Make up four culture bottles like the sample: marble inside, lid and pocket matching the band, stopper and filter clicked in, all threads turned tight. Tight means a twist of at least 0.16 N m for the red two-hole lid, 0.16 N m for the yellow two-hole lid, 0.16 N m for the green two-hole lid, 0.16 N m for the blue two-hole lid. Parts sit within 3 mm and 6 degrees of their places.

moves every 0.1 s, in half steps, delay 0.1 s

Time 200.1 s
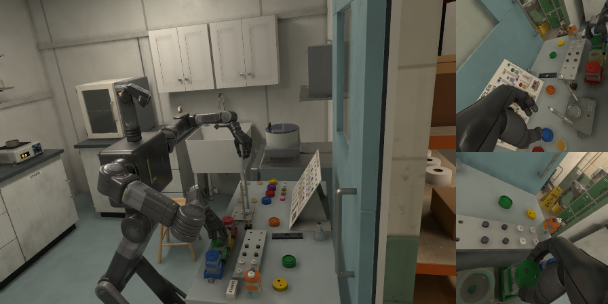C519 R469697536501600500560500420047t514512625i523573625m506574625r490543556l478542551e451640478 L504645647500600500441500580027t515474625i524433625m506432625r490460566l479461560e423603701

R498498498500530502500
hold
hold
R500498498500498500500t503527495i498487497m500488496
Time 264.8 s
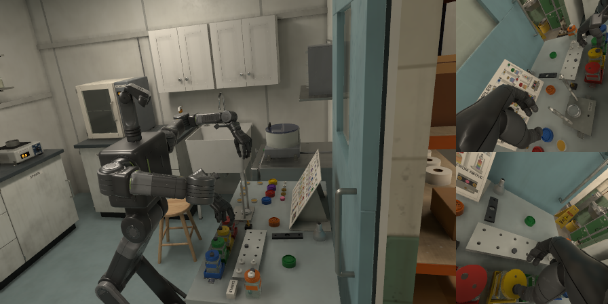C519 R478686555499600500579500439043t515515625i524574626m507574625r490540566l479539560e463618494 L504645647500600500441500580027t515474625i524433625m506432625r490460566l479461560e423603701

R591552466500558500500
R589568466500556498500
R565570475500542498500
R536562485500524498500
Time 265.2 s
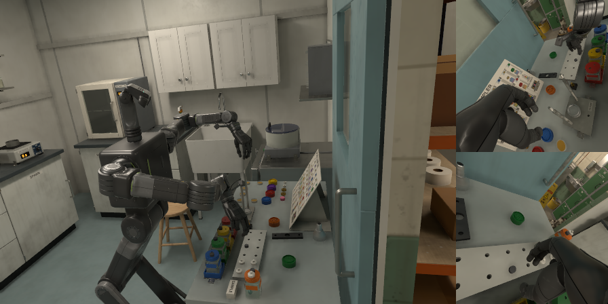C519 R495698548499600499551500414040t515519624i524574626m507574625r490540566l479539560e463624497 L504645647500600500441500580027t515474625i524433625m506432625r490460566l479461560e423603701

R512542494500510498500
R502520496e494522506
hold
hold
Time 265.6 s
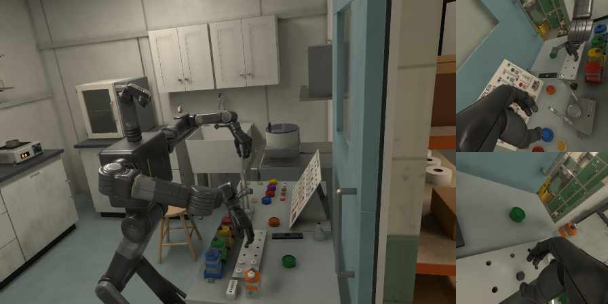C519 R498705547500600499545500411040t515519624i524574626m507574625r490540566l479539560e462631500 L504645647500600500441500580027t515474625i524433625m506432625r490460566l479461560e423603701

hold
hold
R498498500
hold
R498496502
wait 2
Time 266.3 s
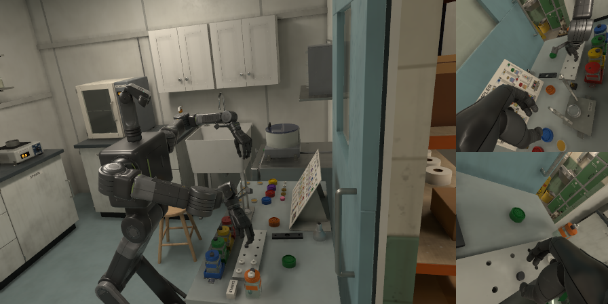C519 R498705548500600500545500411040t515519624i524574626m507574625r490540566l479539560e461632500 L504645647500600500441500580027t515474625i524433625m506432625r490460566l479461560e423603701

hold
R498510498t500505500i500494500m500495500
R498524498e492526504
R498534498i500494500m500495500e486542504
R498532498502502500500t499504500i500494500m500495500e484546504
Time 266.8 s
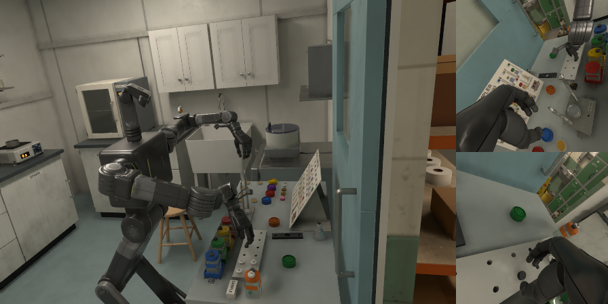C519 R498707548500600500545500411033t516522624i524569626m507570625r490540566l479539560e461633501 L504645647500600500441500580027t515474625i524433625m506432625r490460566l479461560e423603701

R498526498t499504500i500494500m500495500e486536504
R498518498t500504500i500494500m500495500e490526504
Rt500505500i500494500m500494500e494514504
Rt500505500i500494500m500494500
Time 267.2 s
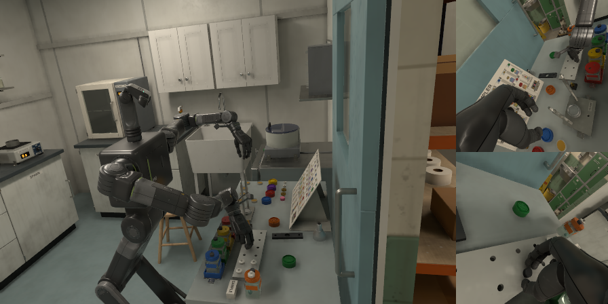C519 R498712548500600500544500410022t515526624i524563626m507564625r490540566l479539560e458641501 L504645647500600500441500580027t515474625i524433625m506432625r490460566l479461560e423603701

Rt500505500i500494500m500494500
Rt500505500i499493500m500494500
Rt500501500i499493500m500497500
R498502500t500505499i499497499m499498499
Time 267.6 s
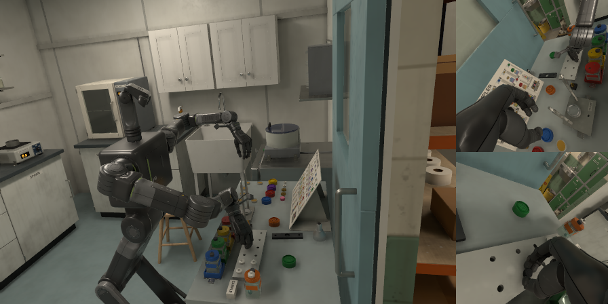C519 R498712548500600500544500410012t515530625i524557626m507558626r490540566l479539560e458641501 L504645647500600500441500580027t515474625i524433625m506432625r490460566l479461560e423603701

Rt501510497i499496497m499496497r500500498l500501498
Rt502516495i499495496m499495497r500500497l500500497
Ri499494496l501500497
R498500498t501511497i499494497r500500497l501500497
